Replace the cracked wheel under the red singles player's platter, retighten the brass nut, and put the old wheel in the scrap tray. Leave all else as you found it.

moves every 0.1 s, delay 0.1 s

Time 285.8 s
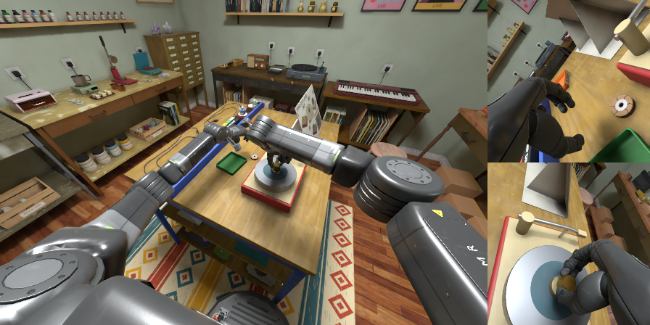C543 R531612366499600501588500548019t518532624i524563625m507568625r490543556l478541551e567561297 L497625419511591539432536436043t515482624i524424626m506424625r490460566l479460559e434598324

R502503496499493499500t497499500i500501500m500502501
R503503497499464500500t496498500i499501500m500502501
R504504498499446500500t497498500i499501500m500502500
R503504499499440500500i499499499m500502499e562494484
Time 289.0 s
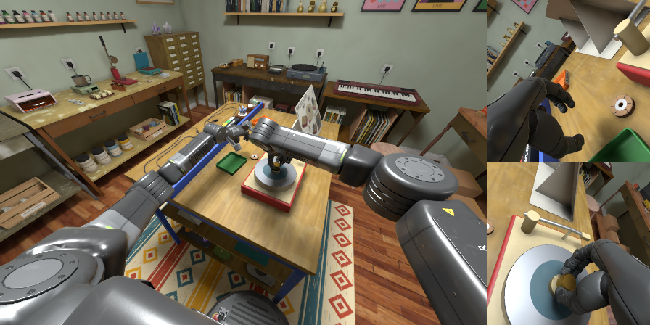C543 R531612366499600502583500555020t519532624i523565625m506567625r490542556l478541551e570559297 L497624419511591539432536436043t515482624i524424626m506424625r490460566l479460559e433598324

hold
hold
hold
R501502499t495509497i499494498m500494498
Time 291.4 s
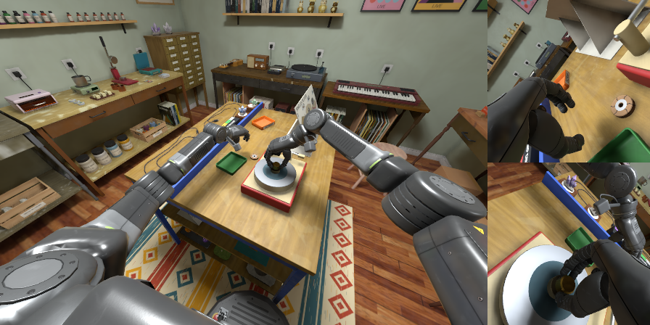C543 R531612366501600500407501536024t516526624i524564625m506565626r490540566l479539559e582567293 L496624419511591539432536436043t515482624i524424626m506424625r490460566l479460559e433598325

R502502501500542501500t500512497i499496499m500495498r500500497
R501502502500541501500t501511497i499494498m500493498r500500497l501500497
R501502502500541500500t501511497i499492498m500491497r500500497e515488492
R501502501500542500500r500500497l501501498
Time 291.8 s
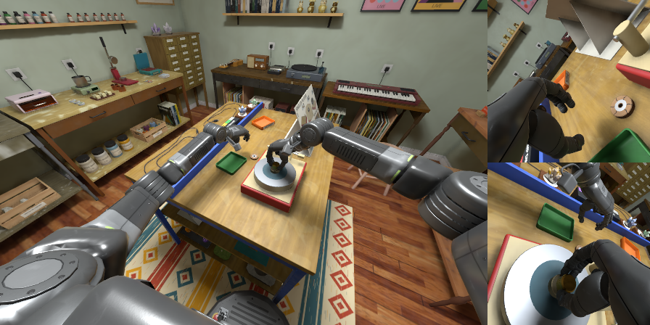C543 R531613366500600500441500581021t515529624i523565625m507566625r490540563l479539556e593562288 L496624419511591539432536436043t515482624i524424626m506424625r490460566l479460559e433598325

R501501501500545500500m499491497r500500497l500500498e497495502
R501501501500549500500r500500497l500500498
R501502501500554500500l500500498
R501502501499559500500r500501497l500501498e465492516
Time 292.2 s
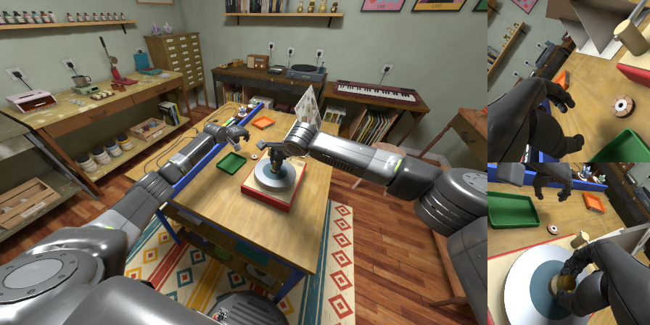C543 R530613366500600500500500600021t516530624i523565625m506566625r490540559l479540554e591561289 L496625419511591539432536436043t515482624i524424626m506424625r490460566l479460559e433598324

R501501501499561500500
R501501501499561499500
R501501501499561499500r500501499l500501499e441500513
R500502501499550499500t500506499i500496499m500495499
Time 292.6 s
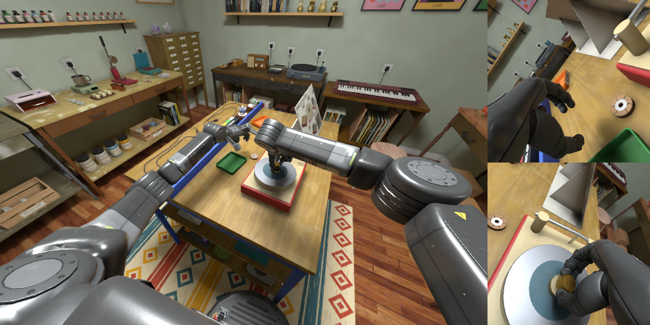C543 R531612366499600501573500568021t517530624i523565625m506566625r490541557l478541552e574561296 L496624419511591539432536436043t515482624i524424626m506424625r490460566l479460559e433598324

R500501500499528499500t500501500i500499500m500499500r500499500l500500501
R500502500499499500500t500499500i500501500m500501500r500499501l500499501
R501502500499469500500t500499500i500502500m500502500
R502502500499449500500t499498500i500502500m500502500e559491490
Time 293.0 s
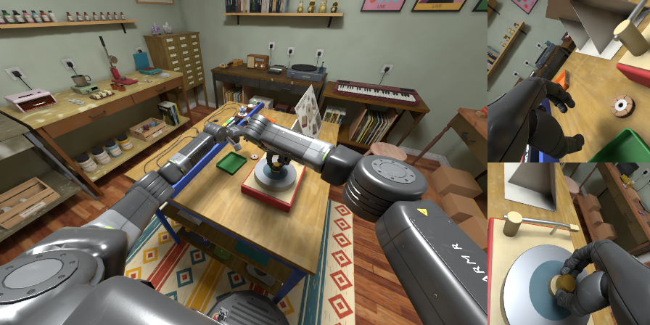C543 R531613366500600501588499547024t517528624i524566626m506567626r490541557l478541552e562562298 L497624419511591539432536436043t515482624i524424626m506424625r490460566l479460559e433598324

R502502499499441500500
R501502500499440500500t499498500
R500502501499439501500i500502500r500500501l501500501e551497480
R500502501499441501500r500500502
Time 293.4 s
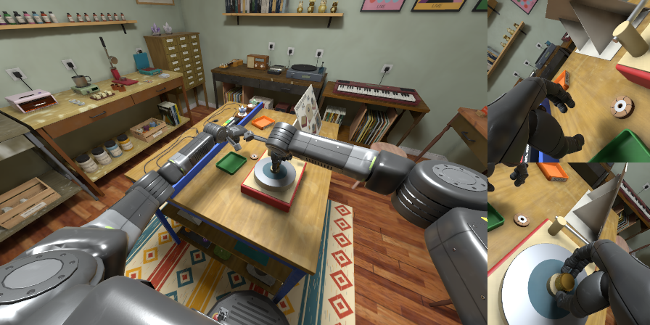C543 R531613366501600501528499596028t516526624i524568626m506569626r490541558l478540552e582560294 L497624419511591539432536436043t515482624i524424626m506424625r490460566l479460559e433598325

R501501502500448501500l501499502e531494485
R501501502500454501500r500500502l500500502
R502500503500457500500m500501499l500500501
R502501503500458500500l500500501
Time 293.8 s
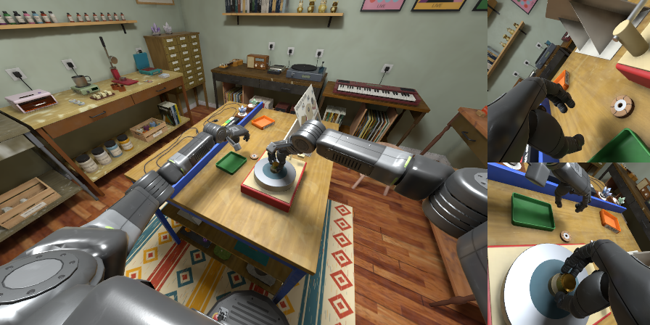C543 R531612366500600500459500591029t516526624i524570626m506569626r490541560l479540555e594560288 L496624419511591539432536436043t515482624i524424626m506424625r490460566l479460559e433598325

R502502503500458500500
R502502503500457500500t499499500r500500502l500500502
R502502504500455500500r500500504l501499503
R501501505500457500500t499502501i500496500m500498501r500500505l501499504
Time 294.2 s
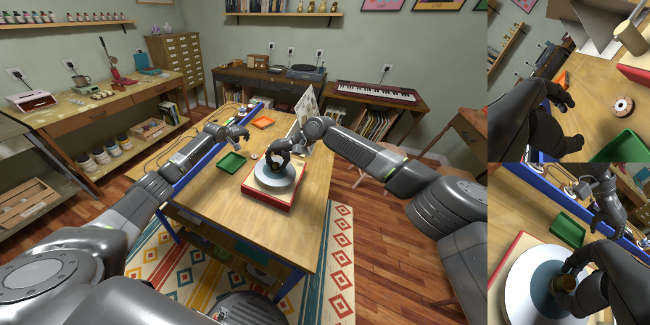C543 R531612366500600500416500554030t516525624i524570626m506570625r490540562l478540556e591566289 L496624420511591539432536436043t515482624i524424626m506424625r490460566l479460559e433597325

R501502505500473500500t500504501i500494500m500496501
R502501505501494500500t500505500i500494500m500496500
R504501503500518500500t500501500m500494500e532495487
R503502502500536500500t500506498i499499499m500499499e544489483
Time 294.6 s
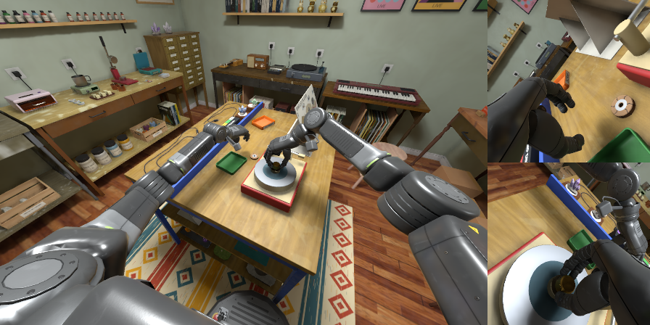C543 R531612366500600500404500529024t516526625i524564626m506566625r490540566l479539560e581567293 L496624419511591539432536436043t515482624i524424626m506424625r490460566l479460559e433598325

R502502501500544500500t500512497i499496498m500497498r500500497l500500498
R501503501500544500500t501516496i499493498m500494497
R501502502500542501500t501513496r500500497l501500497e520485491
R500502502500543501500m500492497r500500497e510500494
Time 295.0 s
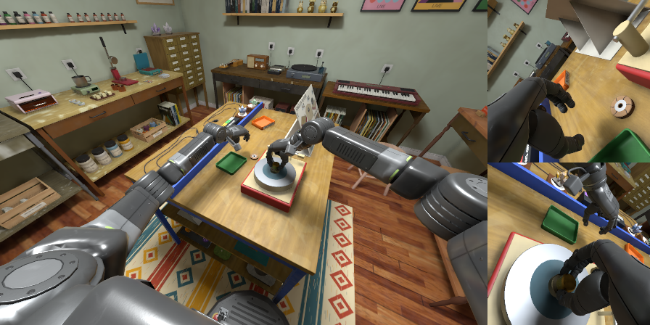C543 R531613366501600500435501576021t515530624i524564625m506567625r490540563l479539558e592563289 L496624419511591539432536436043t515482624i524424626m506424625r490460566l479460559e433598325

R501502502500546500500i498493498l501501497e500514498
R501501502500549500500t502511497r500500497
R501502502500554500500l500500498
R501501502500559500500r499500497l500500498
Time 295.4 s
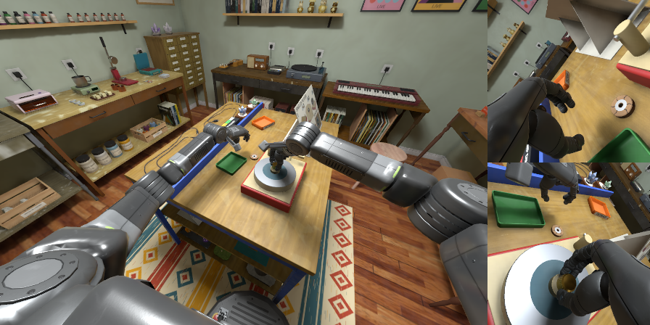C543 R531613366500600500493500600021t515530624i524564625m506567625r491540560l479540555e592567288 L496625419511591539432536436043t515482624i524424626m506424625r490460566l479460559e433598325

R501501502499561500500e458493518
R501502502499562500500
R501502501499561499500r500501498l500501498e443490516
R500501501499555499500e445487511
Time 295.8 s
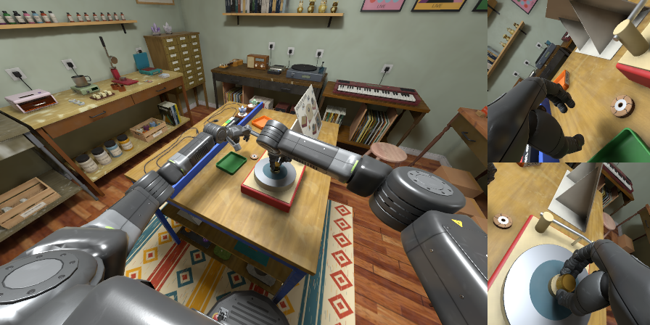C543 R531613366499600501569500573021t516530624i524565625m506566625r490540558l479540553e576566295 L496624419511591539432536436043t515482624i524424626m506424625r490460566l479460559e433598325

R500501501499535499500
Ri499492498m500493498r500502499l500501499
R501501500499503500500
hold
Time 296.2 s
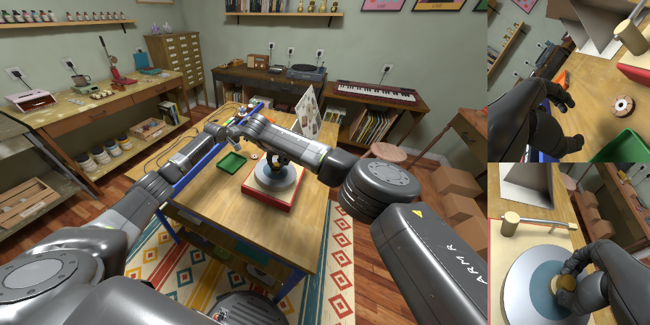C543 R531613366500600501592499539021t517530624i524565625m506566625r490542556l478541551e560563298 L497624419511591539432536436043t515482624i524424626m506424625r490460566l479460559e433598324

R501501502500500500500
hold
hold
hold
Rt498512497
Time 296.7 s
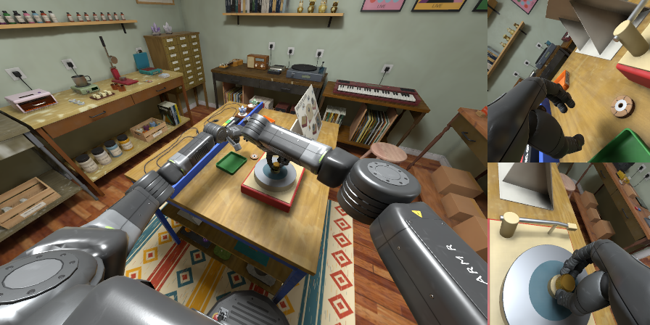C543 R531613366500600501592499539021t517529624i524564625m506565625r490543556l478542551e560563298 L497624419511591539432536436043t515482624i524424626m506424625r490460566l479460559e433598325

R501502502500500500500
hold
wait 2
R501501501499500501500t499508498i499495499m500496499
R500501501498495501500t500502500i500499500m500499500
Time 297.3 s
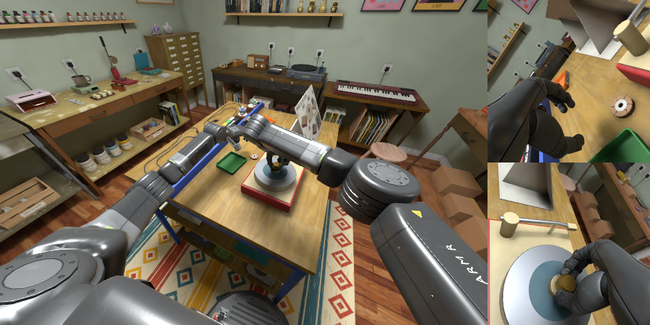C543 R531613366501600502592499539021t516529624i524564625m506565625r490543556l478542551e560563298 L497624419511591539432536436043t515482624i524424626m506424625r490460566l479460559e433598325

R500501501498476500500t500499500i500501500m500501500
R501502500499455500500t500498500i500501500m500501500
R502502500500443501500t500498500i500501500m500501500e564495487
R502502500500440501500t500497500i500502500m500502500
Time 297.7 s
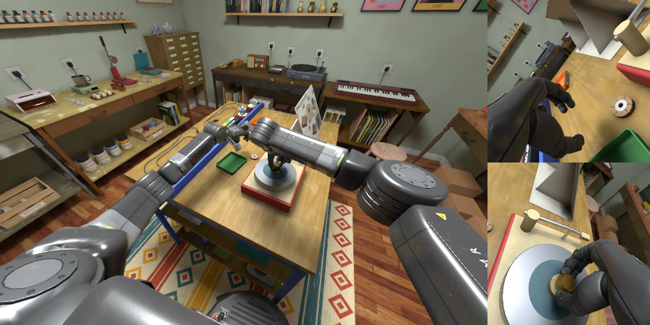C543 R531613366501600500570500572025t517527624i524566626m506567626r490543556l478542551e569563297 L497624419511591539432536436043t515482624i524424626m506424625r490460566l479460559e433598325

R500502501500440501500t500497500i500503500m500503500
R500502501500441501500i499502499m500502499e545497481
R500502502500446501500e534493484
R501501503500451501500i500501500r500499502l500499501
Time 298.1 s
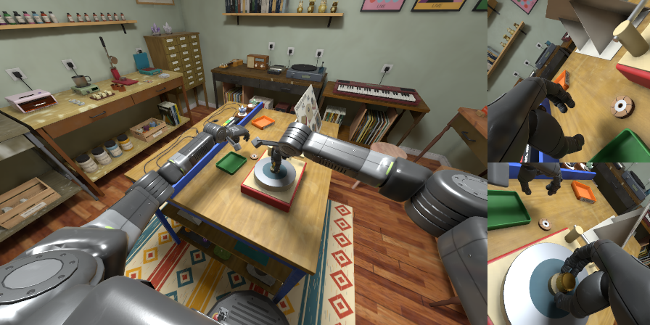C543 R531613366500600500495500600030t517524624i524569625m506570625r490543556l478542551e589563290 L496624419511591539432536436043t515482624i524424626m506424625r490460566l479460559e433597325

R501501503500455501500t499500500r500498503
R502502503500457501500l500499501
R502501503500457500500m500500501r500498503l501499505
R502502503500457500500t499500500r500499506
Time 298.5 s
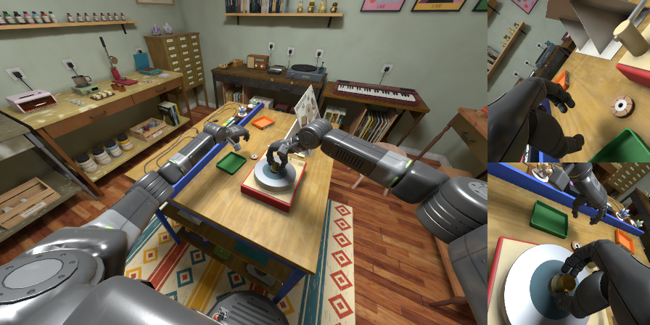C543 R531613366500600500438500579031t516524624i524570626m506570625r490541559l478540552e594565288 L496624420511591539432536436043t515482624i524424626m506424625r490460566l479460559e433598325

R502501504500455500500
R502502505500456500500t499503500i500497500m500498500r500500505l500499504
R501501505501470500500t500505500i500494500m500494500
R502502505501489500500t500505500i500494500
